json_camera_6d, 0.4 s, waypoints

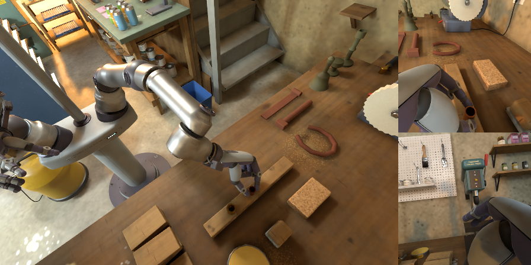R -419 80 494, 90 38 20, 6 35 -94, 106, tips 16 -12 136, 28 115 137, 5 116 138, -18 116 134. L 152 163 555, 38 88 27, -82 46 -35, 0, tips 16 -34 136, 24 -66 138, 6 -31 79, -11 -28 70. Camera 611, -12 -58 -80
{"right": {"position": [-0.419, 0.080, 0.494], "rotation": [0.426, -0.857, -0.289, 0.063, 0.347, -0.936], "gripper": 0.106, "thumb": [0.016, -0.012, 0.136], "index": [0.028, 0.115, 0.137], "middle": [0.005, 0.116, 0.138], "ring": [-0.018, 0.116, 0.134]}, "left": {"position": [0.152, 0.163, 0.555], "rotation": [0.432, 0.084, -0.898, -0.816, 0.460, -0.350], "gripper": 0.000, "thumb": [0.016, -0.034, 0.136], "index": [0.024, -0.066, 0.138], "middle": [0.006, -0.031, 0.079], "ring": [-0.011, -0.028, 0.070]}}

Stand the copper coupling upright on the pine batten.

{"right": {"position": [-0.419, 0.080, 0.494], "rotation": [0.426, -0.857, -0.289, 0.063, 0.347, -0.936], "gripper": 0.106, "thumb": [0.016, -0.012, 0.136], "index": [0.028, 0.115, 0.137], "middle": [0.005, 0.116, 0.138], "ring": [-0.018, 0.116, 0.134]}, "left": {"position": [0.152, 0.162, 0.555], "rotation": [0.429, 0.089, -0.899, -0.816, 0.465, -0.343], "gripper": 0.008, "thumb": [0.016, -0.027, 0.136], "index": [0.024, -0.075, 0.138], "middle": [0.005, -0.032, 0.086], "ring": [-0.011, -0.028, 0.077]}}
